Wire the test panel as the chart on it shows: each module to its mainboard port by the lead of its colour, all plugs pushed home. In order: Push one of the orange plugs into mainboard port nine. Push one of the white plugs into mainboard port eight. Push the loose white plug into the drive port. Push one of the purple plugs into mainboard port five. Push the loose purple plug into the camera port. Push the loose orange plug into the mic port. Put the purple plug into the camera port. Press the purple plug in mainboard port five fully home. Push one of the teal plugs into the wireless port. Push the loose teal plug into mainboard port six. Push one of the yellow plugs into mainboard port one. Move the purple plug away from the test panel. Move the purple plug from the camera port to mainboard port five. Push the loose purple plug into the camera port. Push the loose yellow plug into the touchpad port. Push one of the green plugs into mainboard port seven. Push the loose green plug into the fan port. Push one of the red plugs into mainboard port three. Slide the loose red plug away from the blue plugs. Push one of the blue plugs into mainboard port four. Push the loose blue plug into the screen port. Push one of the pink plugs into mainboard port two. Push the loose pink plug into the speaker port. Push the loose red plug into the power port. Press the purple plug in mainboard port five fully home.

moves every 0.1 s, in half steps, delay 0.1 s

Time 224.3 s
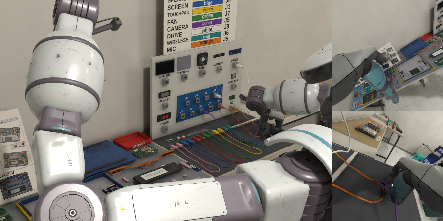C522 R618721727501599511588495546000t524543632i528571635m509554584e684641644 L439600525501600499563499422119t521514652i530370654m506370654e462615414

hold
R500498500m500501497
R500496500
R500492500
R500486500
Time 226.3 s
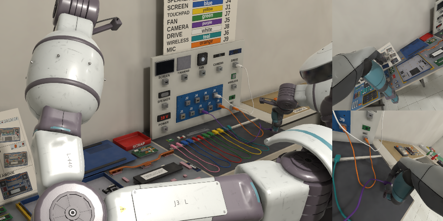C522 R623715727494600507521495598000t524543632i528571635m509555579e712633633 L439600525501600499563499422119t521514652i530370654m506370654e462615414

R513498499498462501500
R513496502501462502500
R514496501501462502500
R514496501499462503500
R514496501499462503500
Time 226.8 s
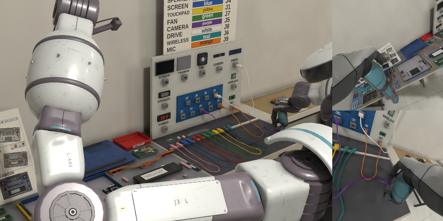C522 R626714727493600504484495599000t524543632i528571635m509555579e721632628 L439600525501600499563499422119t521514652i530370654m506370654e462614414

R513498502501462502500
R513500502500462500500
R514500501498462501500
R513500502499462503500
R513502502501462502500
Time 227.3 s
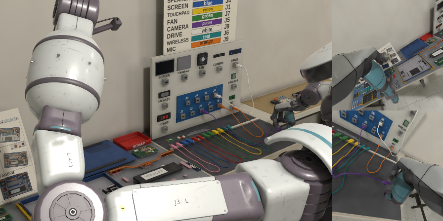C522 R629714727492600501450495586000t524543632i528571635m509555579e724631625 L439600524501600499563499422119t521514652i530370654m506370654e462614414

R512506500500462500500
R508506502498462501500
R504508502498462501500
R499510503500462500500e475508520
R496510505500462500500
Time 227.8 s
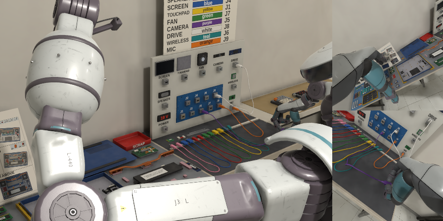C522 R632716727492600498420495560000t524543632i528571635m509555579e721633627 L439600524501600499563499422119t521514652i530370654m506370654e462615414

R490506506500462500500
R490508506499462498500
R490508503499462498500
R491506505500462500500
R491506505500462500500
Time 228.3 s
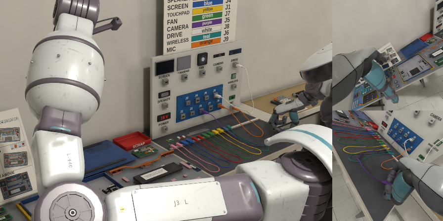C522 R629717728493600495405495531000t524543632i528571635m509555579e713637632 L439600525501600499563499422119t521514652i530370654m506370654e462615414

R489504505499462498500
R490504503499462498500e440510525
R490504503499462498500e434508526
R490504503501462497500e429510529
R490504503499462498500
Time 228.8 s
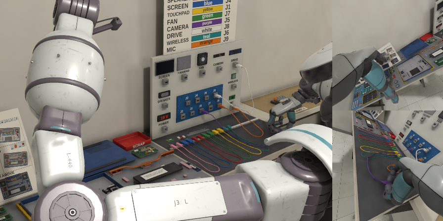C522 R627719729495600493401494491000t524543632i528571635m509555579e694642640 L439600525501600499563499422119t521514652i530370654m506370654e462615414

R492504502499462498500
R494504501501462497500
R495504503501472497500
R496508505499486498500
R498510504
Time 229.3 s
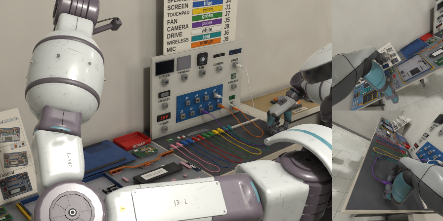C522 R625719730496600493408494461000t524543632i528571636m509555579e676645645 L439600525501600499563499422119t521514652i530370654m506370654e462615414

R497508502
R499504503t500504499i500495498
Rt500499500i500499500
Ri500501500
hold
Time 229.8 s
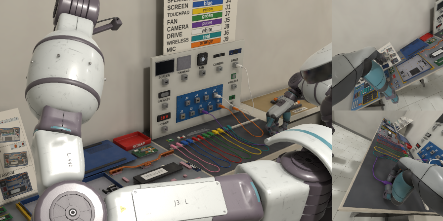C522 R625721731497600492408494461001t524541633i527571636m509555579e673646645 L439600524501600499563499422119t521514652i530370654m506370654e462615414

Rt500500499i500501500
Rt500499500i500501500
Rt500495500i499506499m500500501
Rt500494501i499508500m500499506
Rt500496501i499506500m500500507
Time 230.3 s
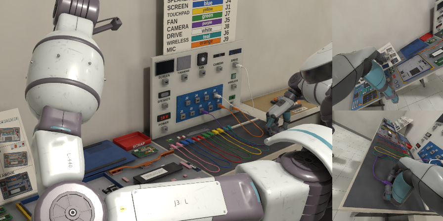C522 R625721731497600492408494461007t524538632i527576635m509555580e673646645 L439600524501600499563499422119t521514652i530370654m506370654e462615414

Rt500497501i499502500m500500508
R500498500t500500501m500500509
R500494500t500501500i500498499m500500506
R500480500500508500500t500504499i500496499m500500501
R502462499500524500500t501506498i501494498m500499496
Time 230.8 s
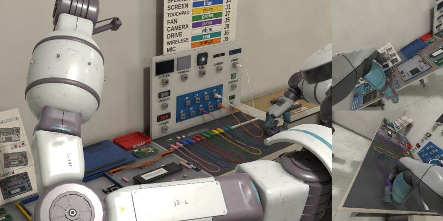C522 R625720731497600492408494461010t524536633i526579635m509554592e674645645 L439600525501600499563499422119t521514652i530370654m506370654e462615414

R505460497500526500500
R505478497t500499501i500503501m500500503
Ri499505502
hold
hold
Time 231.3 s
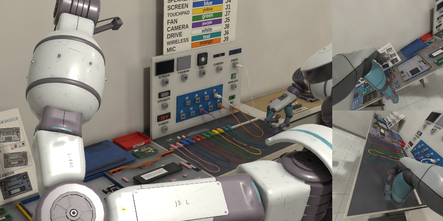C522 R625714730497600493404495474007t524539633i526578635m509554593e686642643 L440600524501600499563499423119t521514652i530370654m506370654e462615414

Rt500499500
R502498499
R502498499
hold
hold
